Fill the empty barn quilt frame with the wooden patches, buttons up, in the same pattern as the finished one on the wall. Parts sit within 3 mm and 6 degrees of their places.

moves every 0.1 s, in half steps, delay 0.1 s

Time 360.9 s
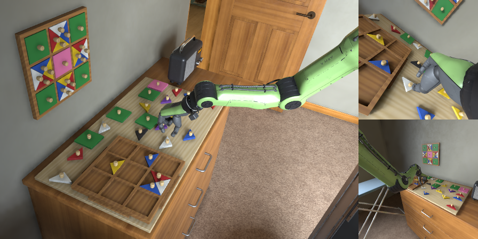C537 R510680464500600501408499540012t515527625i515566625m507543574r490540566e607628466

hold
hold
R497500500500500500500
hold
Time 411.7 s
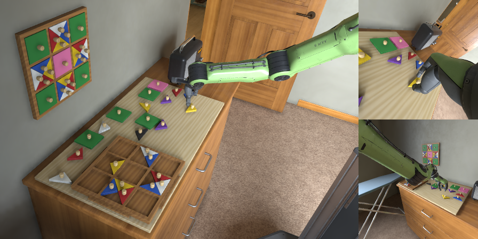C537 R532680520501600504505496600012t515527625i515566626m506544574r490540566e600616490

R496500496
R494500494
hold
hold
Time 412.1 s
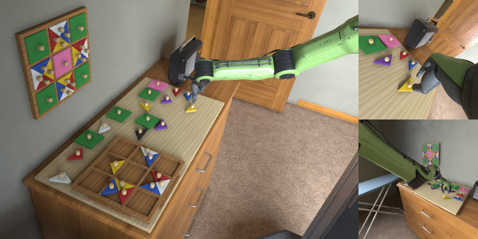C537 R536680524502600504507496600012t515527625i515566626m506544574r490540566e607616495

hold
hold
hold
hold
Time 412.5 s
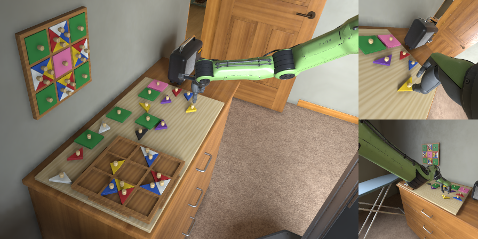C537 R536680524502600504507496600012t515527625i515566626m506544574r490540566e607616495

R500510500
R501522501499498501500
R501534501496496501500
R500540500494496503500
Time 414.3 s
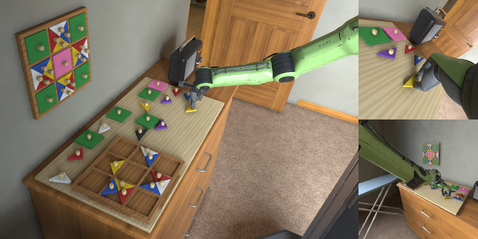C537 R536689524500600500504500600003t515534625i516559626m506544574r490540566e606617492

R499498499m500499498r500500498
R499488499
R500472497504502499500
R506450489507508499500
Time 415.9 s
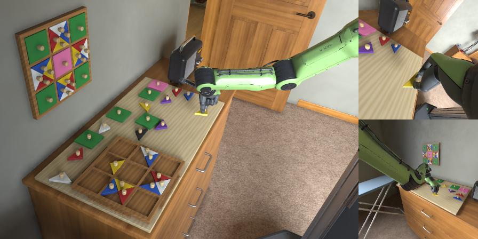C537 R546677502501600502548498588003t515533624i516559626m506543572r490540564e606621485

hold
R500500500
hold
hold
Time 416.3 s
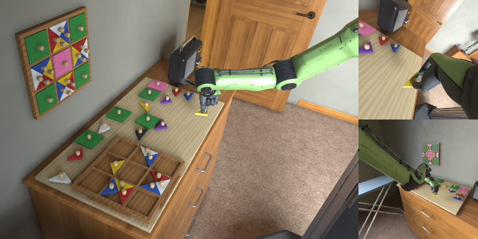C537 R546678502501600502548498588003t515533624i516559626m506543572r490540564e606621485

B500500501
B504500508
B510500522
R499500496 B517501536
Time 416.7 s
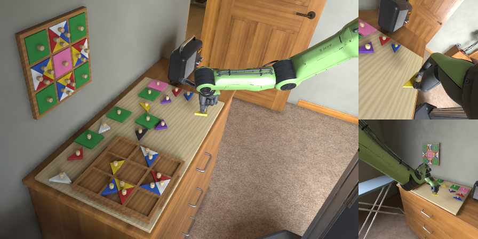C537 R544677500501600502546498589003t515533624i516559626m506543572r490540564e602621482

B523501547
B528501555
R499500499t501503500m500500499 B531501561
B532501567
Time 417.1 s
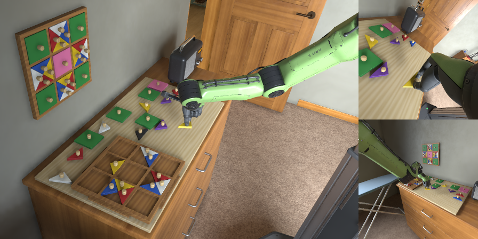C537 R526678476501600502534498594003t515533624i516559626m506543572r490540564e589621469

B532501569
B531501566
B528501560
B523501550
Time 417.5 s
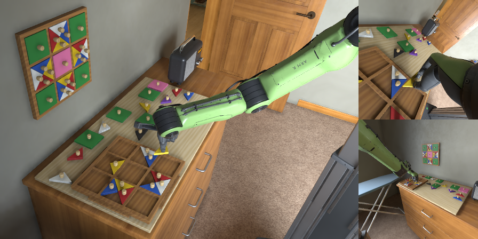C537 R506678438500600502514498599003t515533625i516559626m506543571r490540564e568621443

B517500538
B510500523
B504500510
R501500504
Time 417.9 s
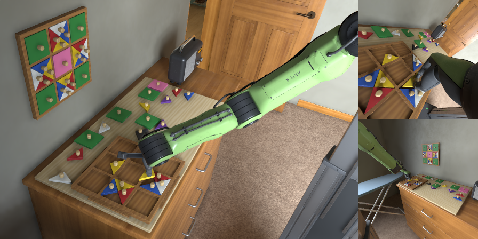C537 R498678414500600502503498600003t515533625i516559626m506543571r490540564e559621427

hold
hold
hold
hold
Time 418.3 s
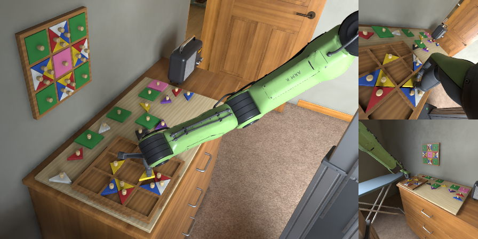C537 R498678414500600502503498600003t515533625i516559626m506543571r490540564e559621427

hold
hold
R503504509
R506510514503502500500
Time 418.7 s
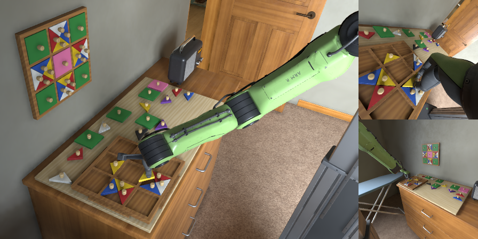C537 R498678414500600502502498600003t515533625i516559626m506543571r490540564e559621427

R506514514
R503516506
R501512501
hold
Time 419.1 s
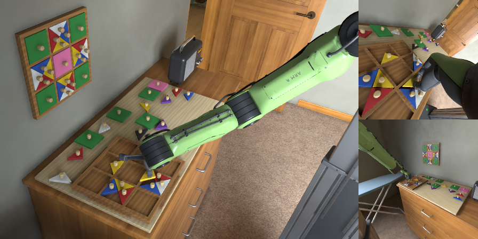C537 R498680416500600503503497600003t515533625i516559626m506543571r490540564e560622427

R499500499500500500500
hold
hold
R501500499
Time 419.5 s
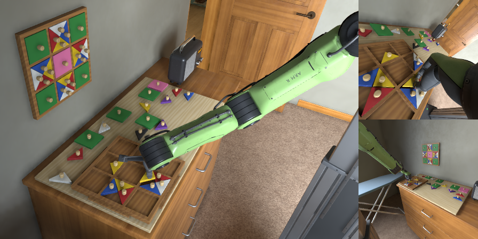C537 R498681416500600503503497600003t515533625i516559626m506543571r490540564e560622427

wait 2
R501508501
R501518504499500499500
R503524503
R500520500
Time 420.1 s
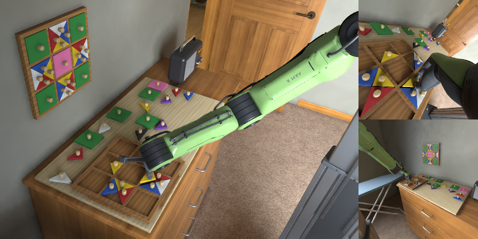C537 R499683416500600503503497600003t515533625i516559626m506543571r490540564e560622427

R500516500497500500500
R500514500
hold
R500502500
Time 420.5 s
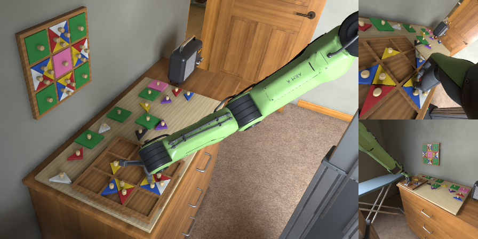C537 R499687416501600502503498600003t515533625i516559626m506543571r490540564e560622425

hold
hold
R500500500
hold
hold
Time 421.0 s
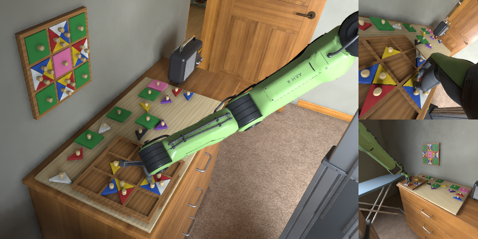C537 R499687416501600501503499600003t515534625i516559626m506543571r490540564e560622425

Rt500501500i500499500
R500498500t500499500i500499500
Rt500498500i500501500
R500496500t500497500i500503500
R500488500t500496500i499505500
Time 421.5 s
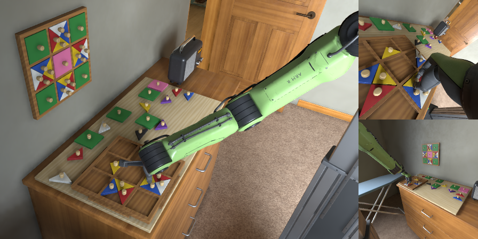C537 R498687416501600501503499600004t515532625i516559626m506543571r490540564e560622425

R499480501503498500500t500495500i499507500m500500501r500500501
R487468507503492500500m500500502
R473462513503484500500i500503500r500500502
R456472521500474500500m500500502
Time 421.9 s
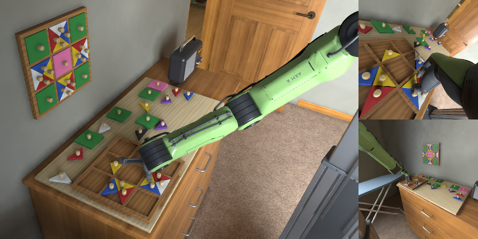C537 R498683417501600503501497600012t515527625i515566626m507543572r490540565e560622427

R445488529499468499500
R439498535499464499500
R439500535500464500500t500501500
R445500535501466501500
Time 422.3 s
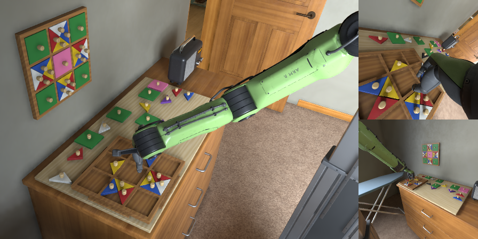C537 R487680422501600502480498598013t515527625i515566626m507543574r490540566e556618431

R449500534501468501500
R457498528501472501500
R469500522501478501500
R479500515501486501500
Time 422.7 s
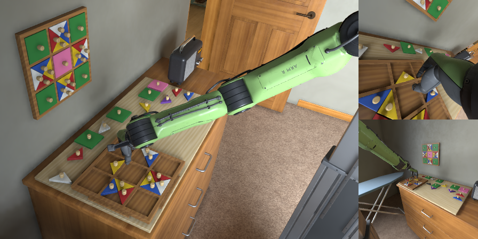C537 R475680429500600504457497590012t515528625i515566626m507543574r490540566e553615434

R489500511501492501500
R493498504
R499500501500498500500
hold
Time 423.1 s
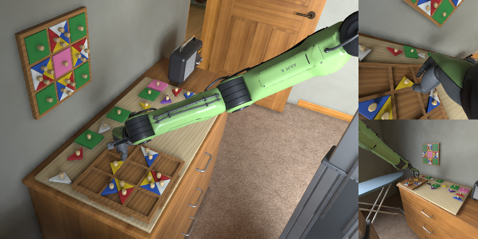C537 R473680431499600504452496588012t515528625i515566626m507543574r490540566e553614434

hold
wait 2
R503498500
hold
hold
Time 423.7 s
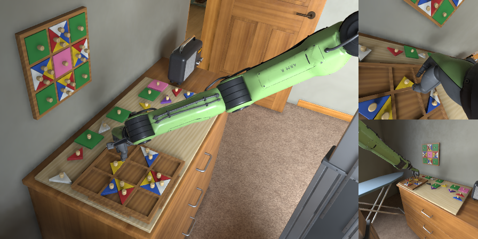C537 R473680431499600505452496587012t515528625i515566626m507543574r490540566e553614434

R500500500500500500500
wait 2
B501500496
B504500485
B508500468
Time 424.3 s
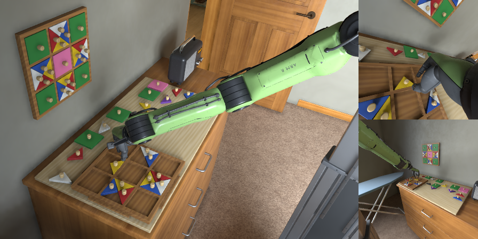C537 R473680432499600505452496588012t515528625i515566626m507543574r490540566e553614435

R500500503 B512499451
B515499437
R500502503 B517499429
B518499426
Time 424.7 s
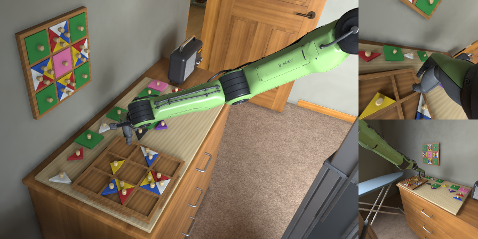C537 R477680459500600505468495594012t515528625i515566626m507543574r490540566e556614448

R500500500 B518499427
B517499431
B514499440
B511499453
